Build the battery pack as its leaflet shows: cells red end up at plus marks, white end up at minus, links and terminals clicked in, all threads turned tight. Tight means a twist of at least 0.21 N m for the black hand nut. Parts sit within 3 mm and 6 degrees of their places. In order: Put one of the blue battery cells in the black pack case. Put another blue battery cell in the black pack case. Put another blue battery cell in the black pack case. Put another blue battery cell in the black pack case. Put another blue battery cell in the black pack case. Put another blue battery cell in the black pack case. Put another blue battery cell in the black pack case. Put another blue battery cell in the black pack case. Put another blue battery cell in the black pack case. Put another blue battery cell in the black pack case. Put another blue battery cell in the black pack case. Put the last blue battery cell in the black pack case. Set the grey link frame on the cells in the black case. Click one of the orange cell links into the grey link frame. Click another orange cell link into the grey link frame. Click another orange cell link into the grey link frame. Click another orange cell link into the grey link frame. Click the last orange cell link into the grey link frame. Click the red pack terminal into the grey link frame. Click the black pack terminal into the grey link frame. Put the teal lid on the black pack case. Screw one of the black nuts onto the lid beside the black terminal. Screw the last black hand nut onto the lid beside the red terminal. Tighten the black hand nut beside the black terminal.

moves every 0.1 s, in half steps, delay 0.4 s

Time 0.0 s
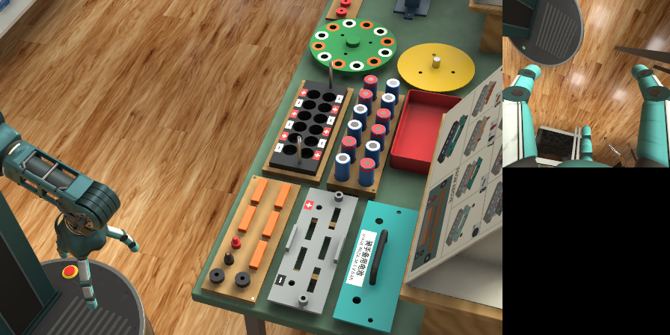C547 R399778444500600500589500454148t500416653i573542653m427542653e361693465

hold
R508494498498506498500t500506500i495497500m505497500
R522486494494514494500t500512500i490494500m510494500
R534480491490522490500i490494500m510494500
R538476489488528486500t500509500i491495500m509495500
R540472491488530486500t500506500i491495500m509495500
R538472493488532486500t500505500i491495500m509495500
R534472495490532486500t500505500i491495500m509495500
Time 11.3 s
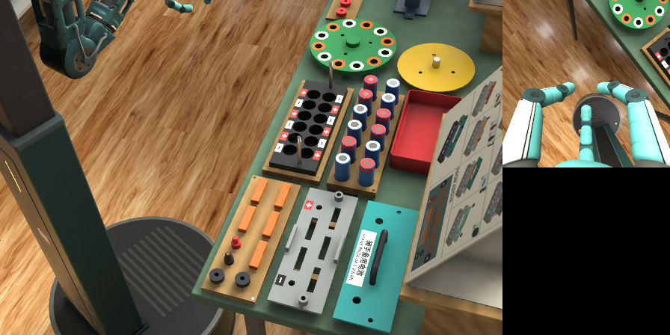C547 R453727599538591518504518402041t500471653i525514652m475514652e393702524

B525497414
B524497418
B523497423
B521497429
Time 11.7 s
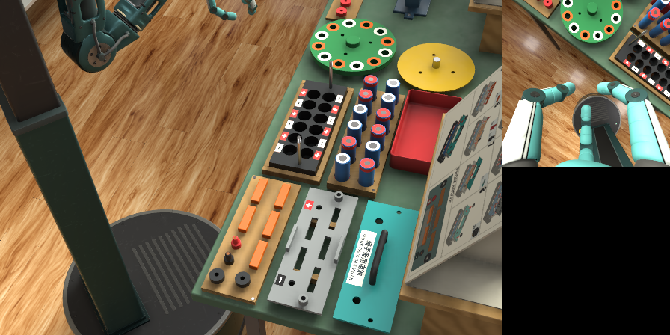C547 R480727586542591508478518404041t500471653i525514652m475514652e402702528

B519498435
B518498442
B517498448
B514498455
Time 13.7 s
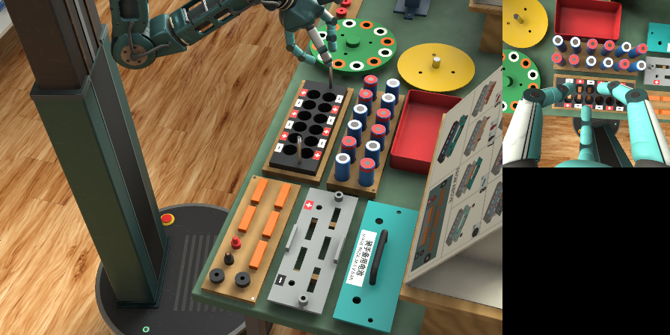C547 R520727539540591486433518428041t500471653i525514652m475514652e424702528

B502500479
hold
hold
hold
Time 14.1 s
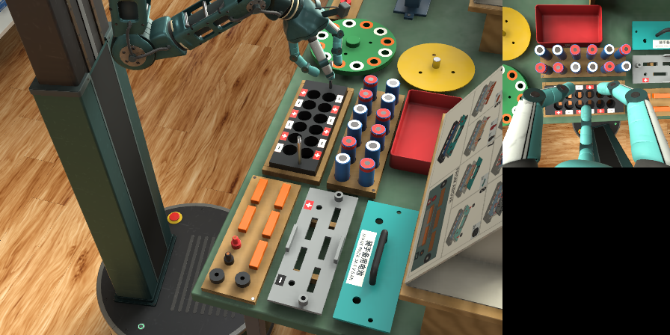C547 R522727526538591481425518436041t500471653i525514652m475514652e425702527

R499500502
R500500500
hold
hold
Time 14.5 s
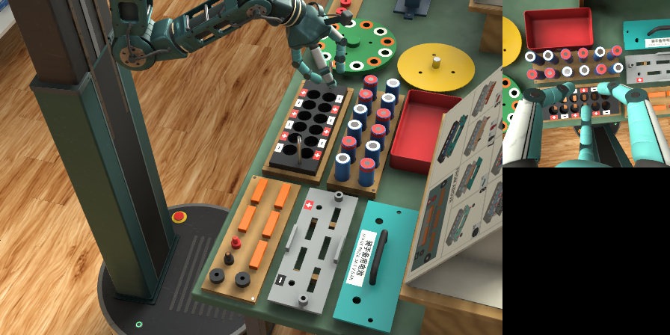C547 R522727522537591480423518439041t500471653i525514652m475514652e426702527

hold
R510510503503498505500
R519524505505496512500
R533538507509496519500
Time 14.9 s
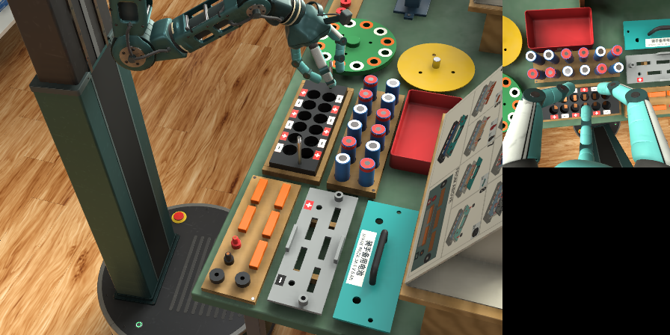C547 R522727522537591480423518439041t500471653i525514652m475514652e426702527

R541548509512494524500
R547554511511494526500
R547556511513494527500
R545554510514492525500
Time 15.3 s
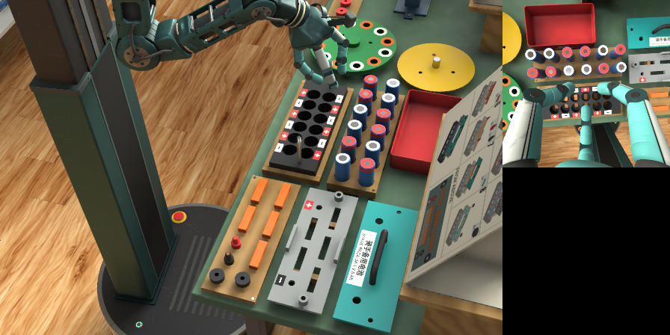C547 R524730523534592482423516438041t500471653i525514652m475514652e429703527

R543550510512492524500
R535540510509496519500
R525528507506496514500
R512516503504498507500
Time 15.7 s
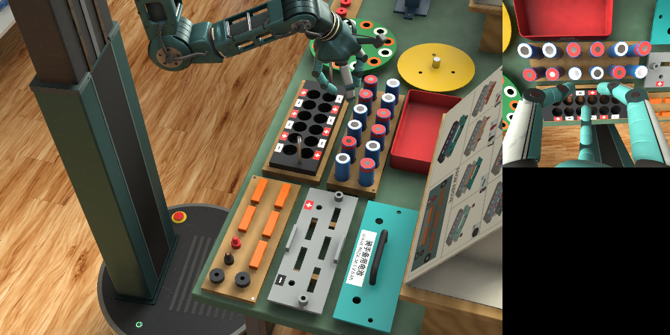C547 R533741526516598492423507436041t500471653i525514652m475514652e447703525

hold
hold
hold
R500514500
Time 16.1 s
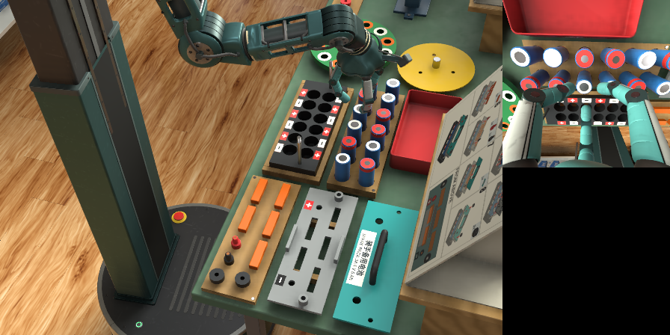C547 R540751528500600499426499433041t500471653i525514652m475514652e462700524

R502528501
R500532500
R500528500
R500518500
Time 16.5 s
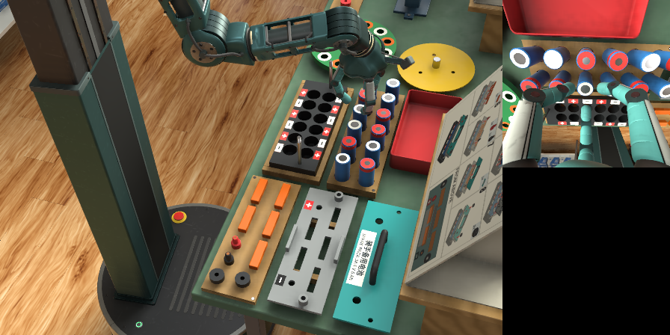C547 R540751528500600500426500433041t500471653i525514652m475514652e462700523

hold
hold
Rt500503500i498499500m502499500
Rt500505500i496498500m504498500
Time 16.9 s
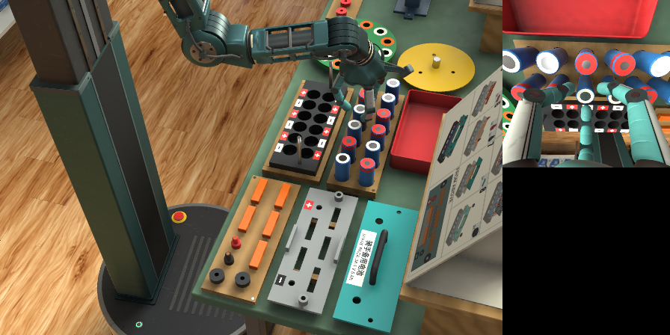C547 R540757528499600500426499433041t500471653i525514652m475514652e462700524

Rt500505500
Rt500505500i496498500m504498500
Rt500505500i496498500m504498500
Rt500503500i496498500m504498500
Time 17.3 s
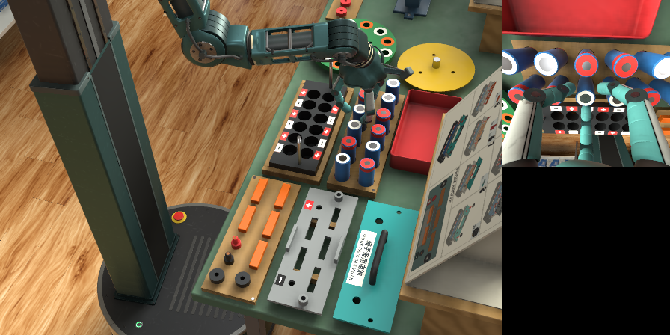C547 R540758528500600500426500433037t500473653i524514652m476514652e462700524

Rt500500499i496498500m499500500
R498500499t500504499i497498499m503498499
Rt500511496i490494495m511493495
Rt500514494i487492493m516491492
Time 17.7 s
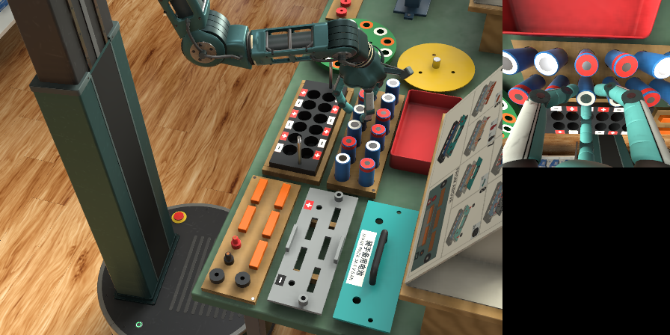C547 R540758528500600500426500433030t500478653i520511652m479512653e462700524

R500498500
R500480500
R502458501t500512495
R502434501
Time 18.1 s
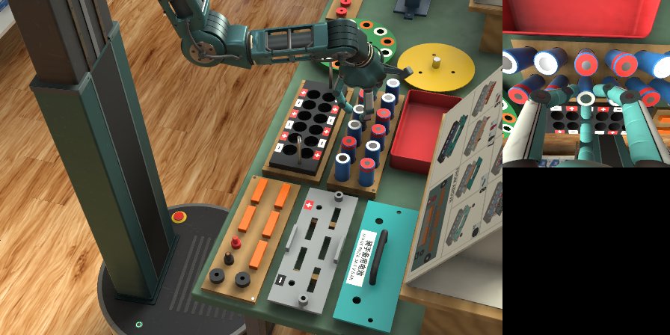C547 R540758528500600500426500433027t500479653i518511652m480512652e461700524

R499416502t500513495i486492493m515491493
R496420507500502500500t500515494i484491492m517490491
R489438518500504500500t500516493i482490490m519488490
R475464539500508500500t500517492i482489489m520488489
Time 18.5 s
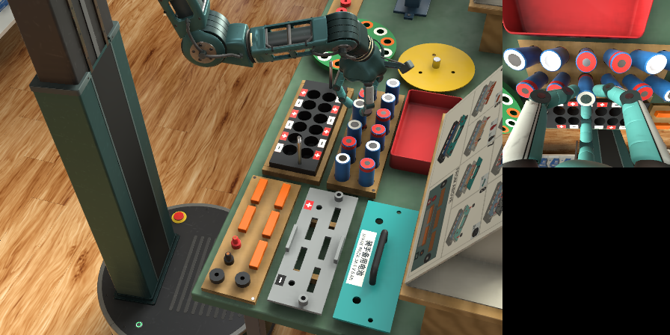C547 R540752528500600500426500433026t500479652i518510652m480511652e462700524

R463484558499514502500m520488489
R452496574499518502500m520488489
R449500579500520500500
R454506568502518501500
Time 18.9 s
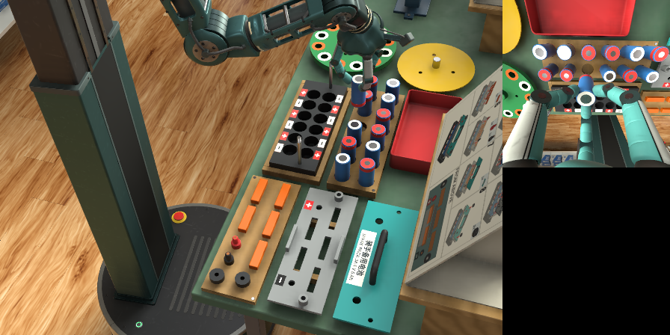C547 R539737531501600500424500435026t500479653i518510652m481511652e463700524

R468514549502514501500
R482538528
R492556512500502500500
R498558501
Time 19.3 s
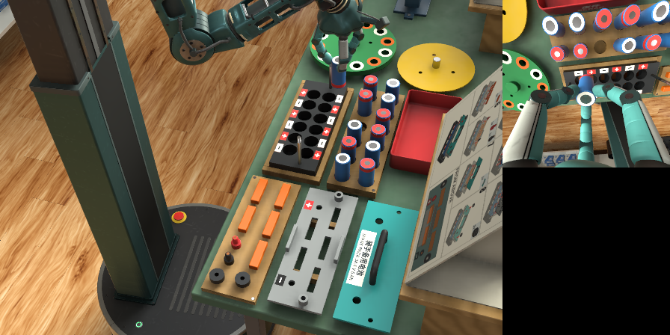C547 R528736547500600499416500445026t500479653i517510651m481511652e454702528

R500546500
R500526500
hold
hold
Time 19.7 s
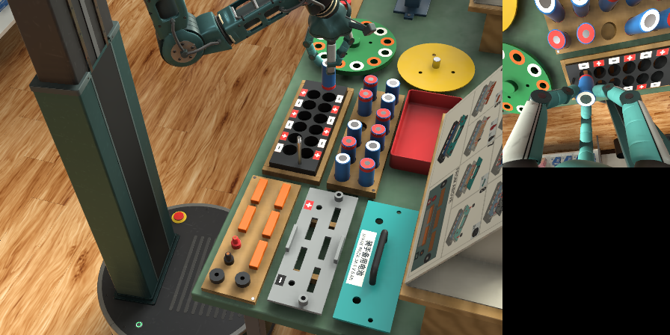C547 R525745552500600500414499450026t500479653i517510651m481511652e448703528

hold
R501502498502500499500i482490490m520487489
R502506499504500499500m520487489
R502510501m520487489
R502510501m520487489
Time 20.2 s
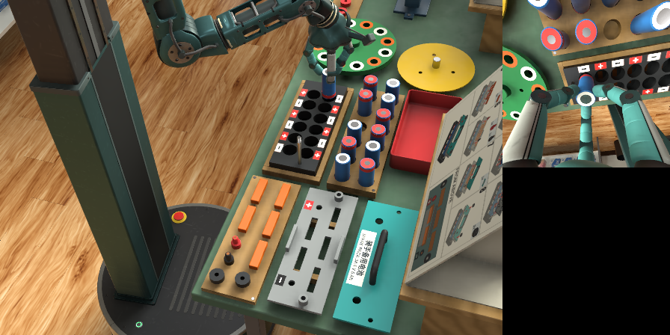C547 R525750552500600500414500450026t500479653i517510651m481511652e446703528

R500512500m520487489
R498512499m520487489
R498514499m520487489
R500516500m520487489
